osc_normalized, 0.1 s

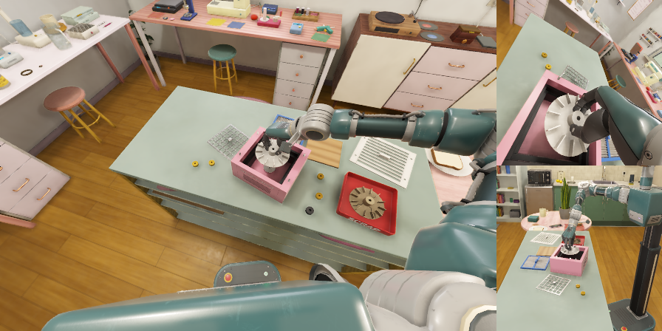R 505 -133 150, 1 1 -100, 76 65 1, 23, tips 15 27 125, 24 64 126, 6 67 125, -10 43 55, -22 41 51. Base. Head -5 58. Camera 122 -10 669, 53 -4 -85, -9 -100 0

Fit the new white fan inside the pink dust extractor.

[-0.007, -0.001, -0.031, -0.011, 0.003, 0.000, 0.82, 0.000, 0.000, 0.000, 0.000, 0.000, 0.000, 0.000, 0.000, 0.000, 0.000, 0.000, 0.000, 0.000, 0.000, 0.000, 0.000, 0.000, 0.000, 0.000, 0.000]
